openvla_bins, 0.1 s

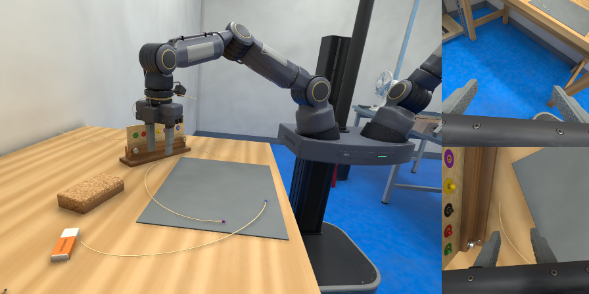R -160 3 659, -6 94 32, 92 18 -35, 44. L 638 -17 654, -74 65 -20, -54 -39 75, 110. Camera 1077, 7 -95 -31

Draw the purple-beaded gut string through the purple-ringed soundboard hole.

127 132 130 128 128 128 101 128 128 128 128 128 128 255
